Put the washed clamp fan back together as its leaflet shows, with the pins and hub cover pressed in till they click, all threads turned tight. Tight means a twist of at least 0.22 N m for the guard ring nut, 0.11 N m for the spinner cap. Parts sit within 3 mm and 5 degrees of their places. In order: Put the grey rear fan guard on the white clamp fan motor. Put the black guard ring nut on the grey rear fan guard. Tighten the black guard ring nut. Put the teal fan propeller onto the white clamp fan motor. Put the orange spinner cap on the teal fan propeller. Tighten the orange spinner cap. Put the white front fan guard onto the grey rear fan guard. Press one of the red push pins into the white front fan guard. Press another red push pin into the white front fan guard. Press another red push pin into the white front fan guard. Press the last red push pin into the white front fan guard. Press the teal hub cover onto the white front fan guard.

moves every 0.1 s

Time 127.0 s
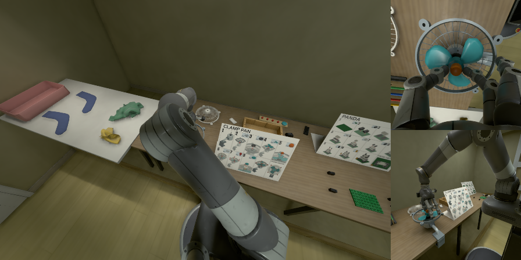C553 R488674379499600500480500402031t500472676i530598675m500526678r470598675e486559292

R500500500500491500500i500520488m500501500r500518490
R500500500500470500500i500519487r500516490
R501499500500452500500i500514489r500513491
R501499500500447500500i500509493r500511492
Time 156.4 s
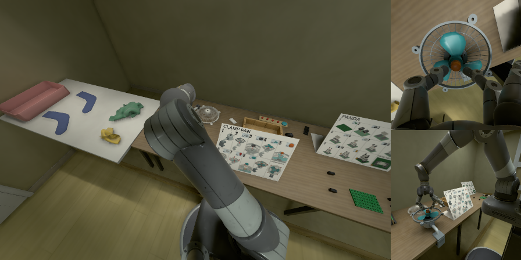C553 R488668379501600500568499426032t500471676i530624657m500526678r470625657e489555291

Rt500461506m500539506
Rt500447501m500552501
Rt500452496m500547496
Rt500470494m500529494
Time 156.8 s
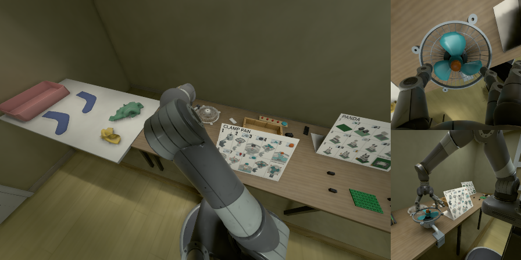C553 R488669379501600500568499426131t500424681i530624657m500578682r470625657e490555291

Rt500483495
Rt500491497
Rt500495498
R500495500500498500500t500507499m500493500
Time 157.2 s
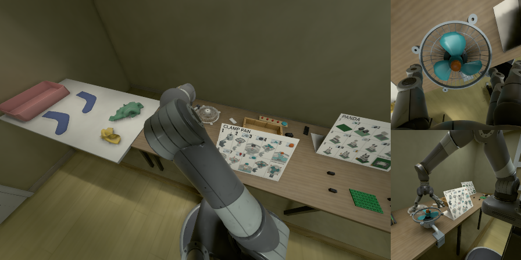C553 R488669379501600500568499426152t500407676i530624657m500590678r470625657e490555291

R501487501501495500500t500512500m500488500
R505484508502491501500m500489499
R511489520503488501500t500509499m500490499
R516499531504487501500t500508499m500489499
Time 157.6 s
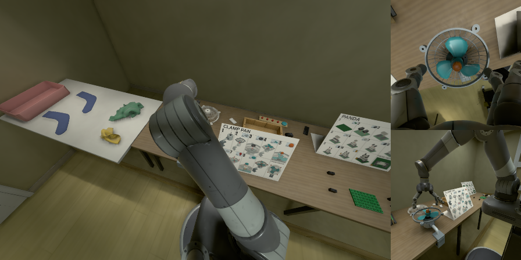C552 R490663384500600503577502436134t500420676i530624657m500577678r470625657e493553292

R519510538504488501500t500507499m500488500
R521516541504488500500t500507499m500488500
R522518542504488500500t500507500m500494500
R522518542505488500500t500507500m500496500
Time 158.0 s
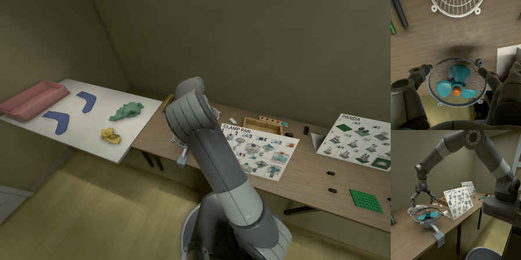C553 R499669401499600508588505452112t500428676i530624657m500563678r470625657e498560306

R522518542505488500500t500508500
R521518542505488500500t500501501m500491501r500499501
R521518542505488499500t500499500m500499500r500500499
R521518542505487498500t500503500r500500499
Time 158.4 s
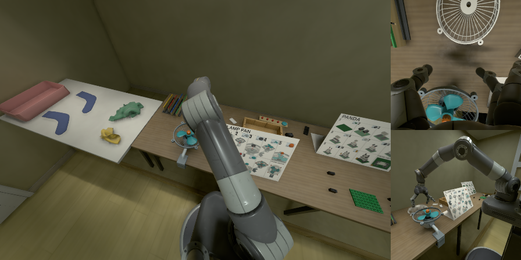C553 R508677420498599514595506470103t500432676i530624657m500558678r470624657e505571319

R522518542505487498500r500501499
R522518542506487498500
R522518542506487498500
R520517541505487498500
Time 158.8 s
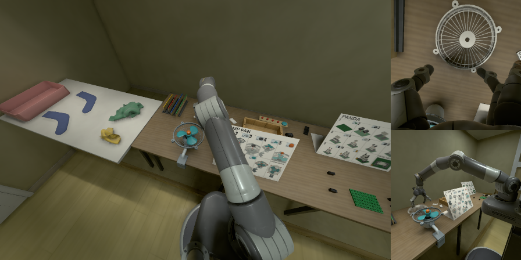C553 R518685439499598520600503491102t500435676i530624657m500561678r470625656e515586332

R519517539505488498500
R517515533505489498500
R513511525504492498500
R507507516503495499500
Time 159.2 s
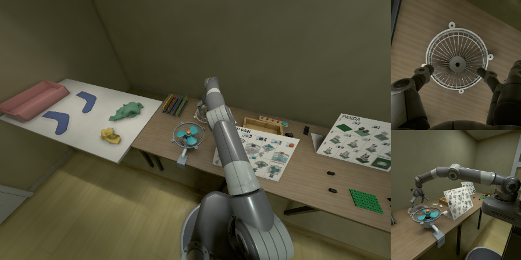C553 R525691452499597524600500506102t500436676i530624657m500561678r470625656e526603340

R503503508
hold
hold
R499500500
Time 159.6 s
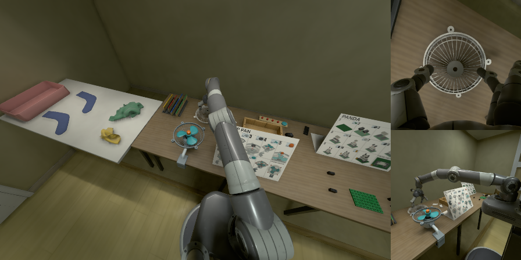C552 R526692456498597526600499509102t500436676i530624657m500561678r470625656e528606341

hold
Rt500503500m500496500
R501501500t500512500m500488500
R501503500m500487500
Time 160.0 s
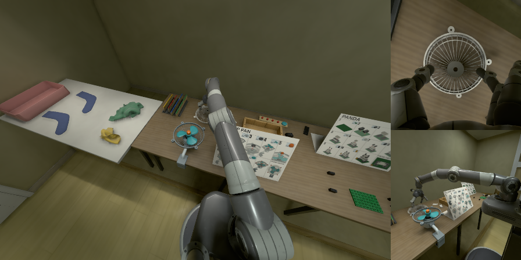C553 R526692456498597526600499509095t500439676i530624657m500557678r470625656e527606341

R500504500t500510500m500488497
R500503500t500506500m500488490
R500502500t500504500m500486483
R501502500t500508493m500494491
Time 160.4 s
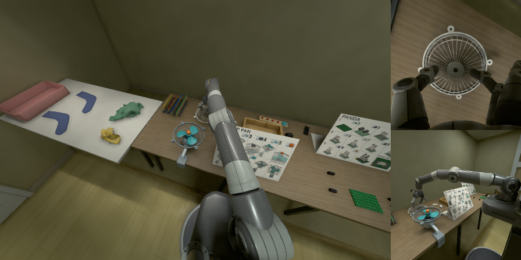C553 R526693456498597526600499509067t500448676i530624657m500539668r470625656e528607341

R501503500t500511487m500496492
R500503499t500512484
R500503499t500509492m500497498r500499501
R500503500t500506502i500498502m500491496r500495504
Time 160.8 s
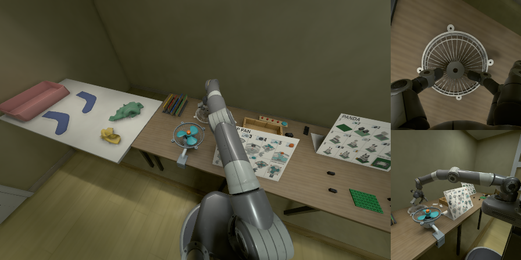C553 R526695455498597526600499509049t500462662i530624657m500534661r470625656e528607341

R500503500t500498502i500500499m500500499r500500501
R500503500t500499496
R500502500t500499494i500502498
R501503500t500500497i500503497
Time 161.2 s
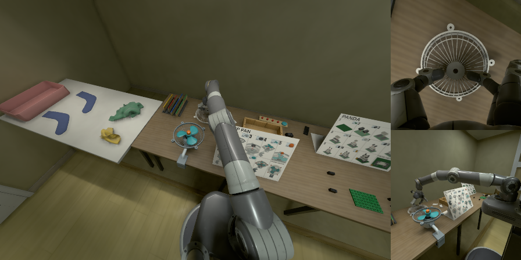C553 R526696456498597526600499509047t500463659i530620661m500533660r470624657e528608341

R501503500i500503497
R500503499t500500499i500505496
R500503499i500503497
R500503500
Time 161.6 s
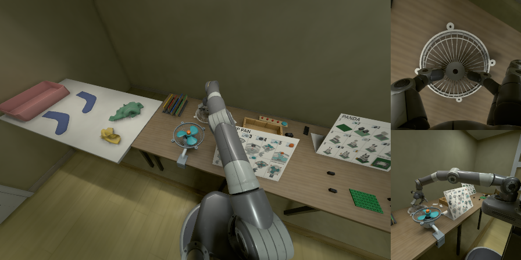C553 R526698455498597526600499509047t500463658i530621660m500534660r470624657e528608341

R500503500i500505496
R500503500i500503497
R500503500
R500503500t500503500i500504497m500497500
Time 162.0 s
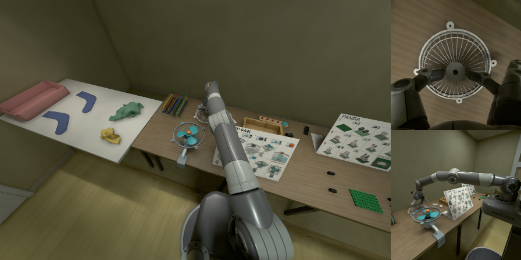C553 R526699455498597526600499509047t500463658i530620661m500534660r470624657e528610341

R500502500t500504500m500495500
R500502500t500504500
Rt500504500m500496500
R500500500500500501500t500506500m500496500
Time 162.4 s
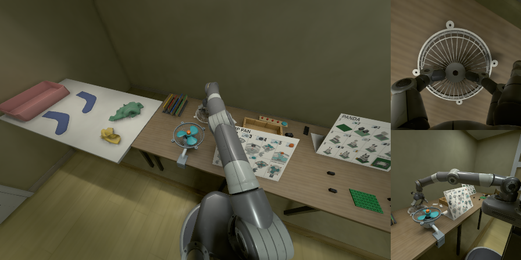C553 R526700455498597526600499509040t500467658i530624658m500530660r470624657e528610341

Rt500501500m500496500
Rt500502499i500498501m500495498r500499501
Ri500495504r500496504
Rt500504499i500494505m500495498r500494505
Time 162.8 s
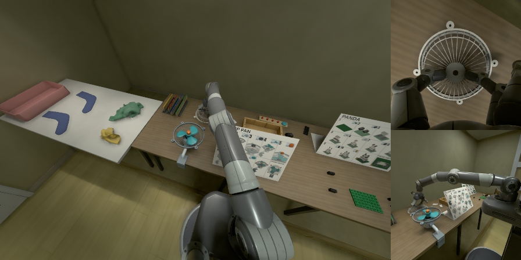C553 R526700455498597526600500509037t500468658i530622659m500528660r470623658e528610341

R500499500m500494498r500494505
R500491500t500505499i500495504
R500479500t500505498i500494504m500492497r500495504
R499465497t500506498i500494504m500491497r500495504
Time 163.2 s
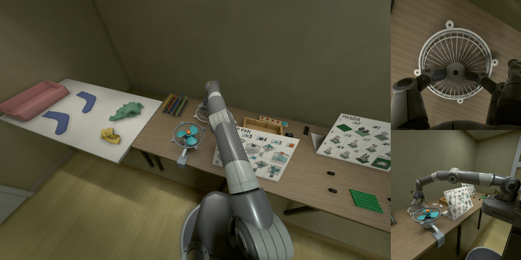C553 R526696455497597526600500509037t500468658i530616664m500528660r470617663e528607341

R498457494i500494504m500490496r500495504
R496454489t500507497i500496503
R495455483499499499500i500496503m500489496
R491457475t500508496i500496503m500488495e482452477
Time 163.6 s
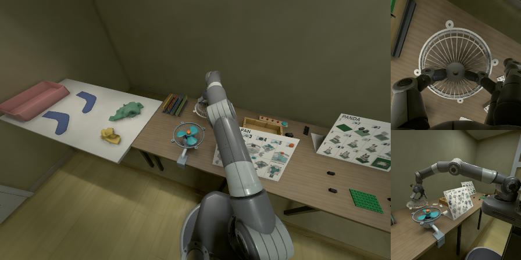C553 R524676451498596526600500510036t500469658i530610668m500528660r470612667e524589336

R489462468500498500500m500487495e480450473
R486470462499497500500t500509496i500497502m500486494r500499501e482452469
R486476458499498499500i500497502m500485494r500498501
R485483455499497499500t500510496i500496502r500499501
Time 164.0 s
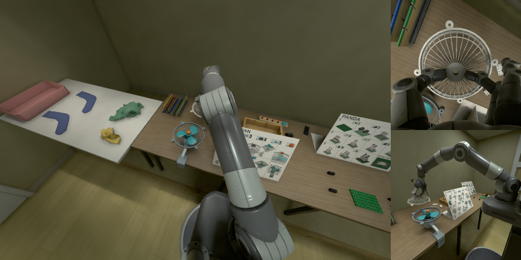C553 R519662435497596527599500513036t500469658i530606670m500528660r470612668e516567322

R484488453499497500500i500496502m500484493
R483490453499497500500t500511495i500496502m500483492r500498501
R483490453498496499500i500497502m500482492r500499500
R483491453498496499500
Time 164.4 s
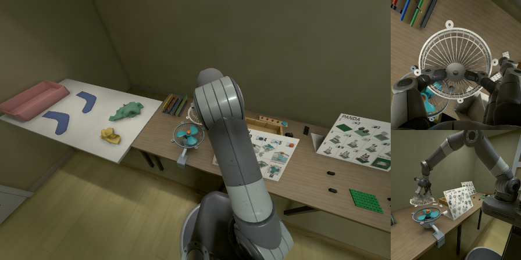C553 R511657414496596526598499518036t500469658i530602673m500528660r470607671e512551306

R484492453499496500500t500512494i500497502m500481491r500503498
R484492453499495500500
R484493453499495499500t500513494i500497501m500480490r500504498
R486504459499496499500
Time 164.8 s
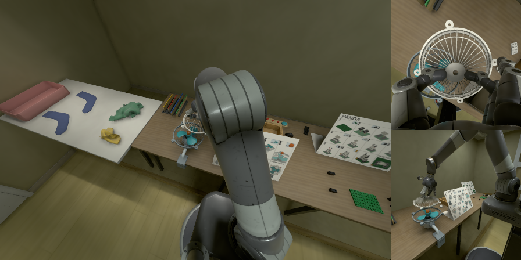C553 R504654393494596526597499525036t500469658i530599675m500528660r470607671e514539289

R488516467499496500500i500497501r500501499
R493522481i500497501r500499501
R498521493r500497502
R500513499
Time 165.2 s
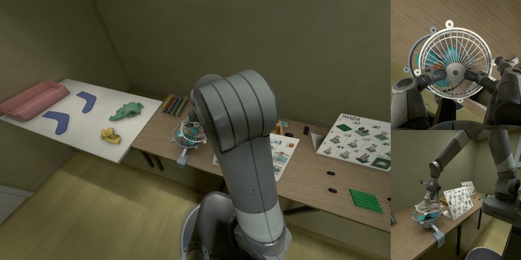C553 R501662384493596525596499529036t500469658i530595676m500528660r470607671e514538287

Rr500499500
hold
R500499499r500499500
R499500499r500496502
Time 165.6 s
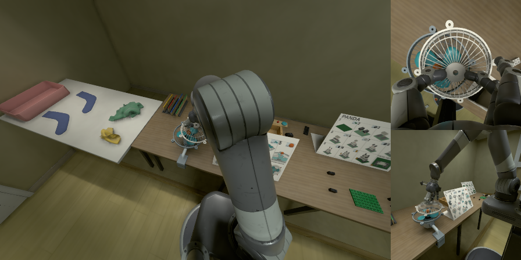C553 R501663384493597525596499528036t500469658i530595676m500528660r470605671e513538287

R493501497499500500500r500494503
R485502494
R480503493499501500500r500495502
R479503492499501500500r500496502
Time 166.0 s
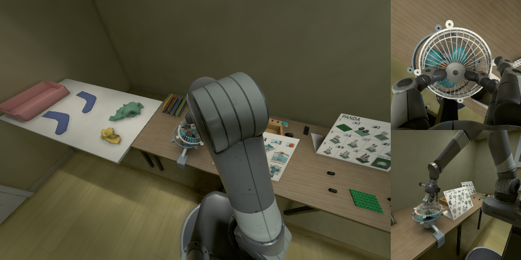C553 R495664382493597524596500528036t500469658i530595676m500528660r470599674e511539286

R481503493499501500500m500480491r500496502
R483504493499501501500
R489506496499500501500
R497508498
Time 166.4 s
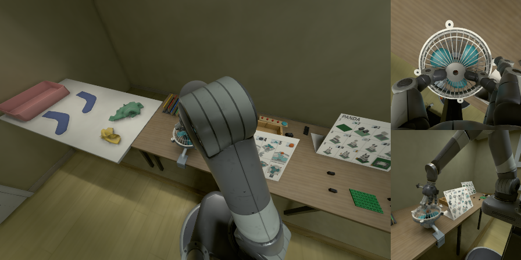C552 R488666379493597522596501527036t500469659i530595676m500528660r470596676e508540286

R500508500
R500506500
hold
hold
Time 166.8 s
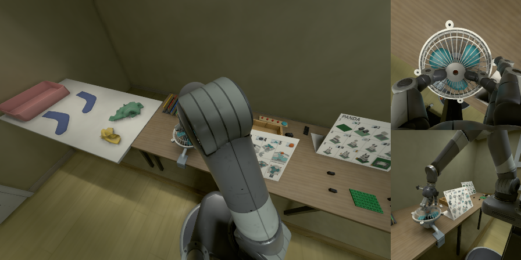C552 R488669379493597522596501527036t500469659i530595676m500528660r470596676e507541287

Rt500508497m500488496
R501499499t500501500m500499500
Rt500499500m500501500
R500500500t500497500m500503500
Rt500495500m500505500
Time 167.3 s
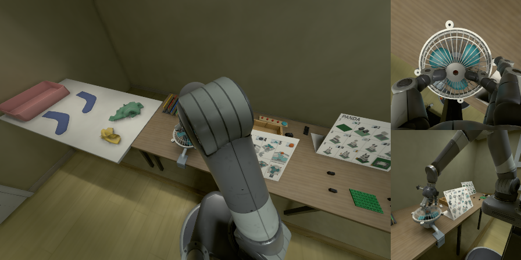C553 R488669379493597522596501527039t500467659i530595676m500530660r470596676e507541287

R500498500t500494500i500510495m500506500r500510495
R500487500t500496500i500517491r500517491
R500475500t500498499i500517490r500518489
R500462500i500516489r500514491
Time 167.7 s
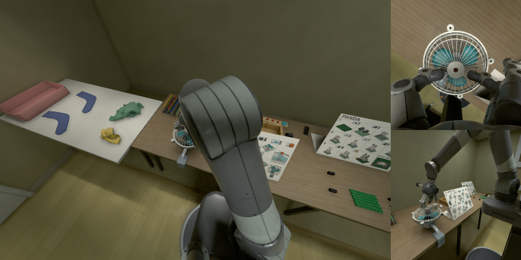C553 R488661379493597522596501527048t500463658i530611667m500535660r470612667e509539284

R500454500i500513490
R500451500r500508494
R500453500i500506495e509491484
R499462501i500504497r500505496
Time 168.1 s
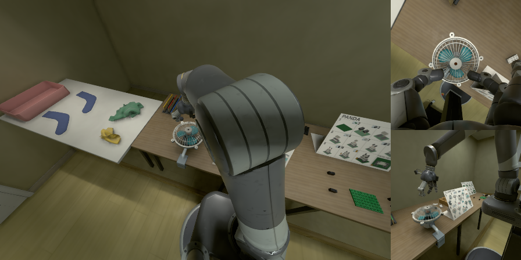C552 R488642379492597523596501527049t500463658i530621659m500535660r470618663e514533276

R499474500r500506495
R500486501i500502499r500505495
hold
R500500500r500503497
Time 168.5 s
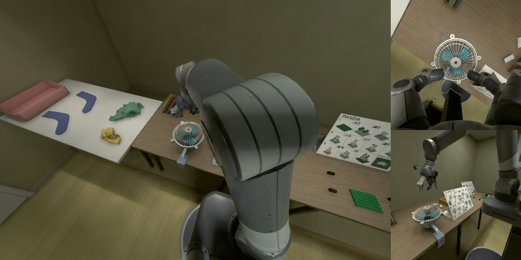C552 R488635379493597522596501527049t500463658i530625656m500535660r470621660e516532274

Rr500503497
Rr500503497 B500500499
Rr500503497 B497500494
Rr500503497 B492500483
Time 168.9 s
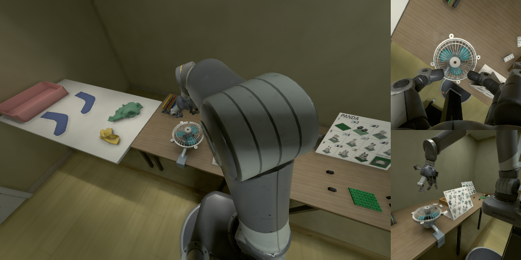C553 R488635379493597522596501527049t500463658i530625657m500535660r470619662e515532274

Rr500503497 B487500470
R502499499 B483501459
R502500500r500503497 B478501449
Rr500503497 B474501441
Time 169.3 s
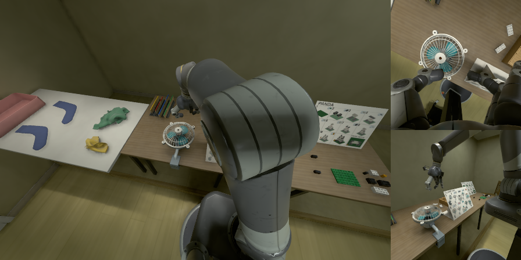C553 R488635379493597522596501527049t500463658i530625657m500535660r470617663e515532275

R500500499r500503497 B471502434
R501499500500501500500 B469502429
Rr500505496 B468502427
Rr500506495 B468502426
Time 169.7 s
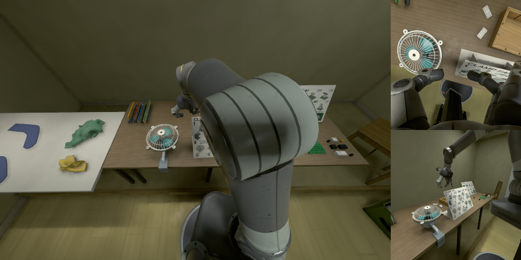C553 R488635379493597522597501526049t500463658i530625657m500535660r470617664e515532275

B468502426
Rr500505496 B470502430
Rr500505496 B472502435
Rr500505496 B475502443
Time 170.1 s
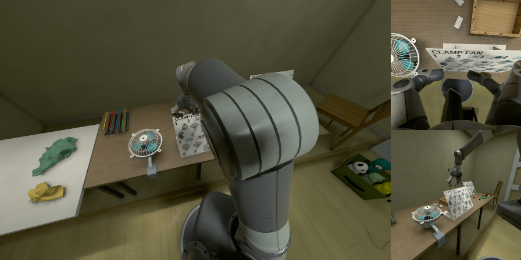C553 R488635379493597522597501526049t500463658i530625657m500535660r470621660e515532275

Rr500504496 B479501452
R499500500 B484501463
Rr500503497 B489501473
R499501500r500503497 B494501485
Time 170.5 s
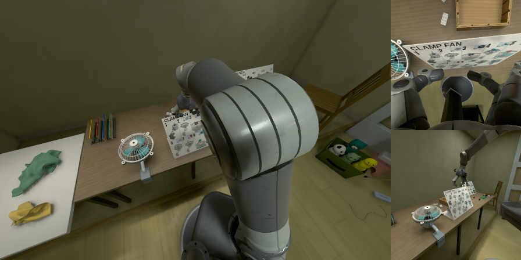C552 R488635379493597522597501526049t500463658i530625657m500535660r470621660e516532274

R499500499500499500500 B500501493
R499500500 B511501492
B525500483
Rr500503497 B538500471
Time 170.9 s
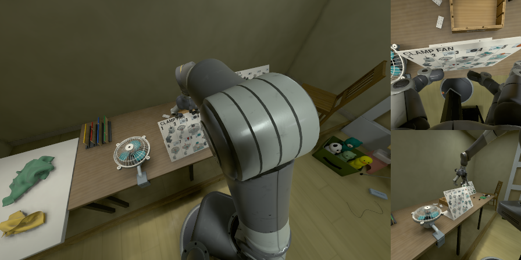C552 R488635379493597523596501527049t500463658i530625657m500535660r470620661e515532272

B548499464
B555498459
R501500500r500503497 B559498457
R502500501 B559498459
